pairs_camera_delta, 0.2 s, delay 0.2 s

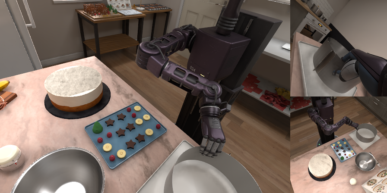R 210 182 494, -14 94 31, 1 31 -95, 0, tips 14 33 104, 18 43 104, 2 40 104, -11 40 102, -23 47 91. Base. Camera 527, 11 -75 -66

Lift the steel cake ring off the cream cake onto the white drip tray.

position x=-11 y=+5 z=+12 rotation rx=-2.0 ry=+1.3 rz=-1.9 thumb thumb_x=-1 thumb_y=+34 thumb_z=-21 index index_x=-2 index_y=-17 index_z=-9 middle middle_x=+2 middle_y=-9 middle_z=-6 ring ring_x=+1 ring_y=-5 ring_z=-3 little little_x=+0 little_y=+0 little_z=+0 | base forward=+0 left=+0 turn_left=+0.0
